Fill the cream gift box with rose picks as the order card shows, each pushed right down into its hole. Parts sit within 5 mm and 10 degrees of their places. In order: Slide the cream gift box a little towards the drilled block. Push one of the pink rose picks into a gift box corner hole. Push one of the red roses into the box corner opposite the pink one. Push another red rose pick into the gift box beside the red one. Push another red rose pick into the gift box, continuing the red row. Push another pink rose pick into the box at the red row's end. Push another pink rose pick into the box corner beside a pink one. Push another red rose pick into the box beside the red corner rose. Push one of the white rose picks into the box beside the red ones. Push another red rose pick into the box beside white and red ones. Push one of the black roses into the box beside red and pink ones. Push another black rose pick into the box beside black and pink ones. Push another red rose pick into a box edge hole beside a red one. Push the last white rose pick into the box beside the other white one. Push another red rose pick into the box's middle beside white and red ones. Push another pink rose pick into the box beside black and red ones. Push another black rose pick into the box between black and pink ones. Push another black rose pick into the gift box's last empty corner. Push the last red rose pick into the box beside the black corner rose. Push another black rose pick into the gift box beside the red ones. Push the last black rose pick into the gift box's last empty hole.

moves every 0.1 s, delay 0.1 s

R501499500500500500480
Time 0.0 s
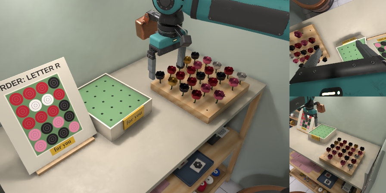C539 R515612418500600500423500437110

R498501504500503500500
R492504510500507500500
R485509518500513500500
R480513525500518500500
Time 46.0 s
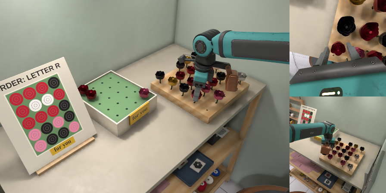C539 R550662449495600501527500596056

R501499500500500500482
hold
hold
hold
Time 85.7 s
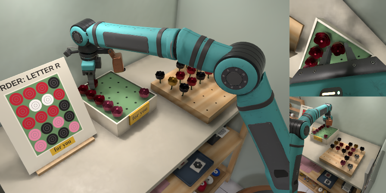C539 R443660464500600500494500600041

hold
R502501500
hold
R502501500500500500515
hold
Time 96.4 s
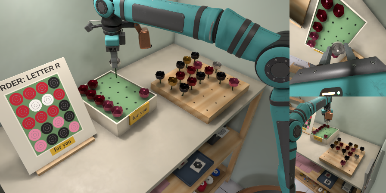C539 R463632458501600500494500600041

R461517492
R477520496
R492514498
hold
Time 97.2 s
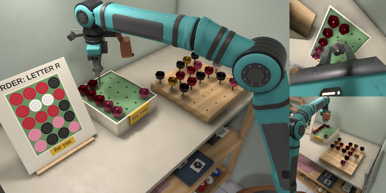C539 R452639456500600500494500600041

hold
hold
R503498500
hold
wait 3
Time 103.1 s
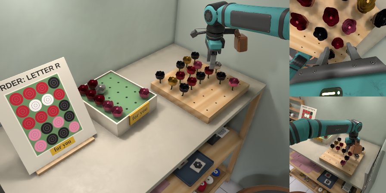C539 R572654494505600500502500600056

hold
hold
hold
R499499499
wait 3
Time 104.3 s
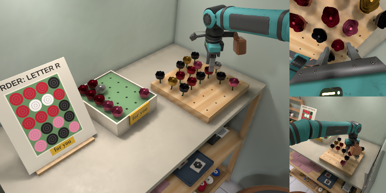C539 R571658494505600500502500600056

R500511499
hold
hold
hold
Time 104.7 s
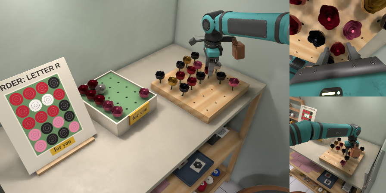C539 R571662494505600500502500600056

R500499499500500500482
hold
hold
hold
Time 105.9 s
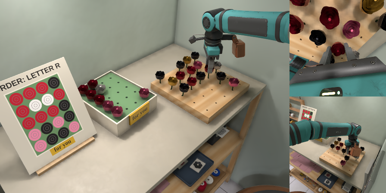C539 R571657494505600499502500600041

R492439495
R482439491
R467449485
R455463479500499501500
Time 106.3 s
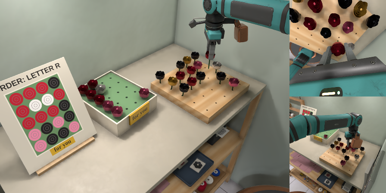C539 R566637492506600500502500600041

R445478475
R441489472500498502500
R439496471
R438498471500498502500
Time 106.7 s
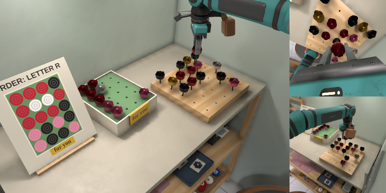C539 R549632485505600500500500600041

R437499471
R437500471500498502500
R437500471
R438499471499498502500
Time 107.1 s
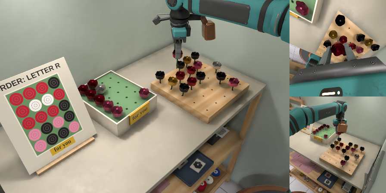C539 R528631476504600501499499600041

R438499472499498502500
R438499472499498502500
R438499472500498502500
R438499472500498502500
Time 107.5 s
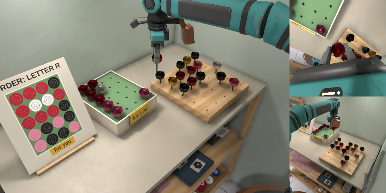C539 R506631467502600500496500600041

R438499472
R438499472500498502500
R439500472
R440500472
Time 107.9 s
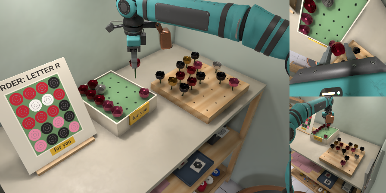C539 R482631456501600501494499600041

R443505474
R449512477
R464518483
R480519490
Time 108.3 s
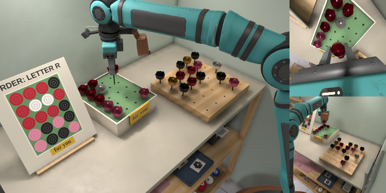C539 R464635449501600501494499600041

R493514496
hold
hold
hold
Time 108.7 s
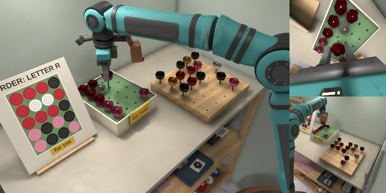C539 R462639448500600500494500600041

hold
hold
hold
R503498500
R503498501
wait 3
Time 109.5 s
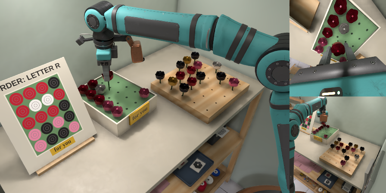C539 R462639448500600500494500600041

R500505499
R499513499
R499522499
R500527500
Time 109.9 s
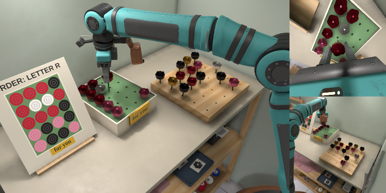C539 R461643448500600500494500600041

R501529500
R502531500
R502532500
R502531501
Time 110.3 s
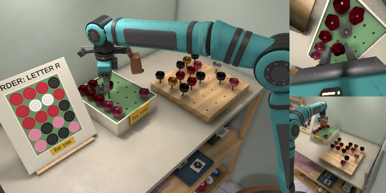C539 R461654448500600500494500600041

R502525501
R502519500
R502510500
hold
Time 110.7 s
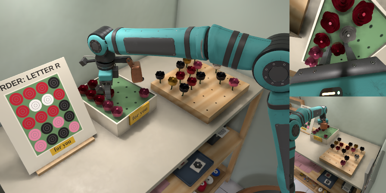C539 R462661448500600500494500600041

hold
R501501500500500500515
hold
hold
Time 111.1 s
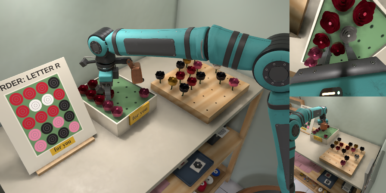C539 R462662448500600500494500600056

hold
hold
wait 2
R502490500
R502481500
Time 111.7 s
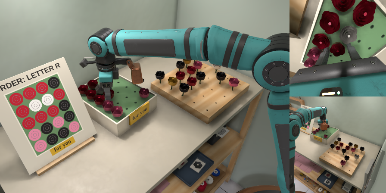C539 R462661448500600500494500600056

R504469502
R507463505
R519465513
R532471521
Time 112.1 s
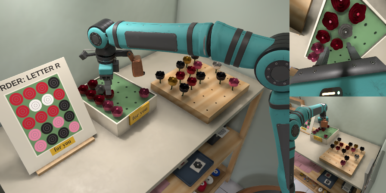C539 R464651449500600500494500600056

R544482530500501499500
R550490534500502499500
R553496536500503498500
R554498536500504498500
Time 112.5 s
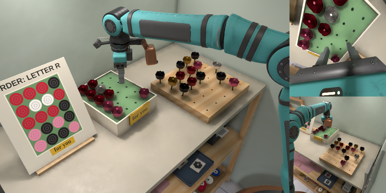C539 R477647458501600500495500600056

R555499537500504497500
R554499537500504497500
R554500537500503497500
R553501536501503498500
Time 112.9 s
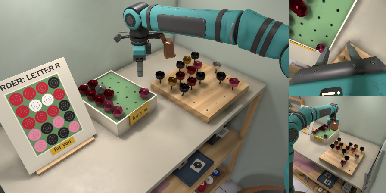C539 R497647472504600499500501600056

R550506534
R544513529501501499500
R531518521
R518519512500500499500
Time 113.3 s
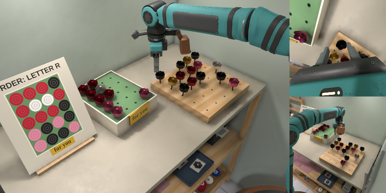C539 R513651483505600500501500600056

R508513505
hold
R501501499
hold
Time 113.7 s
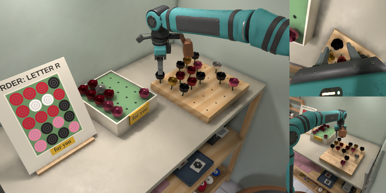C539 R515654484505600500502500600056

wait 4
R500499499
hold
hold
hold
R501503499
R501509498
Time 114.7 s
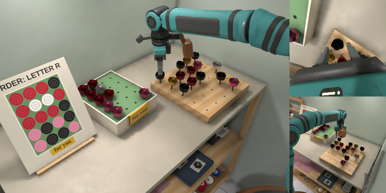C539 R514654484505600500502500600056

R501516498
R501520499
R501517499
R501511500
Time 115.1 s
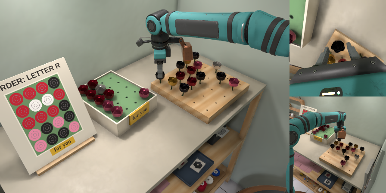C539 R514660483505600500502500600056

R501504499
hold
hold
R501499499500500500482
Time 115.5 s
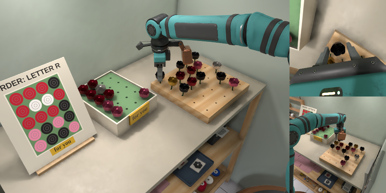C539 R515662483505600500502500600056

hold
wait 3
R500499500500500500496
hold
hold
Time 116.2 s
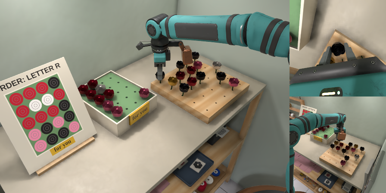C539 R515662483506600500502500600041

hold
R501490499
R501479499
R501461499
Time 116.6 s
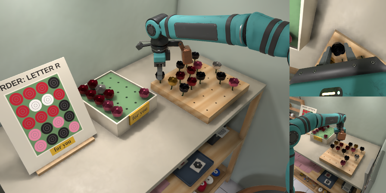C539 R514661483506600500502500600041

R499447498
R494438492
R486438485500499501500
R476449473
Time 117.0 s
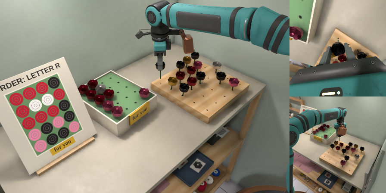C539 R514647483506600500502500600041

R466463464500498502500
R458479455500497502500
R455489452500497503500
R454495450499497503500
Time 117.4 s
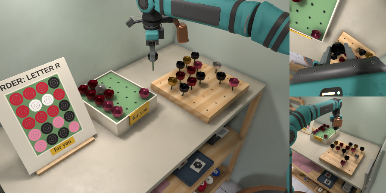C539 R503632472504600501500499600041

R454497450499497503500
R453498450499497502500
R454500451500497502500
R456505454
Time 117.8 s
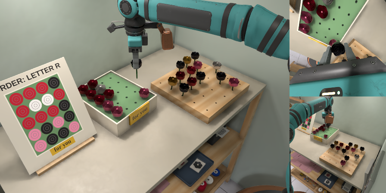C539 R487631456502600500496500600041

R461511458500498502500
R473517470499499501500
R485519482
R495515493
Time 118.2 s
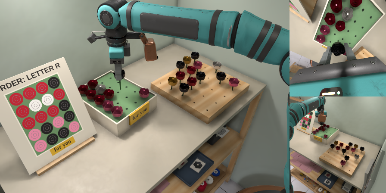C539 R473635441500600501494499600041

hold
hold
hold
hold
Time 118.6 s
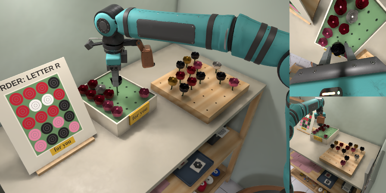C539 R471639440500600500494500600041

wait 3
R502498500
hold
hold
R501506499
R500513499
R500522498
R501525499
R502529499
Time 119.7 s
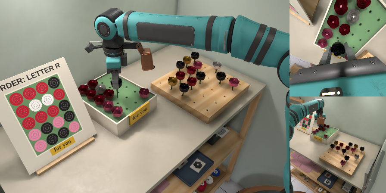C539 R471643440500600500494500600041

R502531500
R502533501
R501531501
R501525501
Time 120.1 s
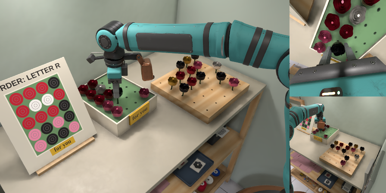C539 R471653439500600500494500600041

R501518500
R502510500
hold
R502501500
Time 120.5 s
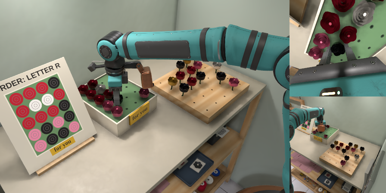C539 R471661440500600500494500600041

hold
hold
R502501500500500500516
hold
hold
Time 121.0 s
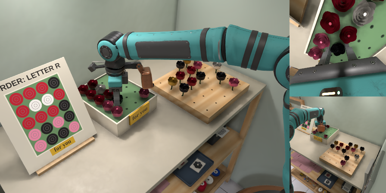C539 R471662440500600500494500600057

hold
hold
hold
R501489500
R502479500
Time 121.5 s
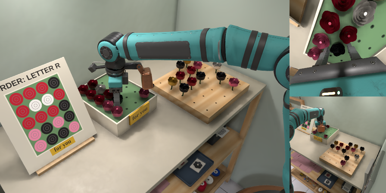C539 R471661440500600500494500600057

R505466502
R512461504
R527464511
R544473517
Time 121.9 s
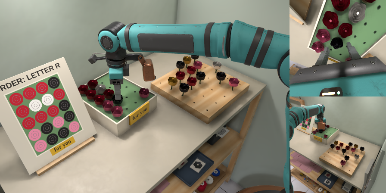C539 R473651440500600500494500600057

R557484522
R563492524500501499500
R565497525
R565499526501502499500
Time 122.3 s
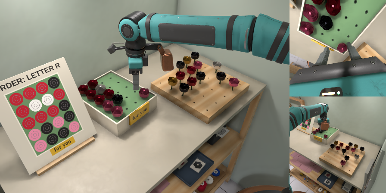C539 R492646447500600500494500600057

R566499526501502499500
R566499526501502498500
R566499526500502498500
R566499526500502498500
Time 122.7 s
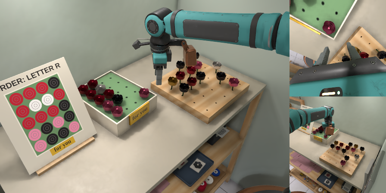C539 R514646456501600500496500600057

R566499526500502498500
R566499525501502498500
R566499525501502498500
R566500525501502498500
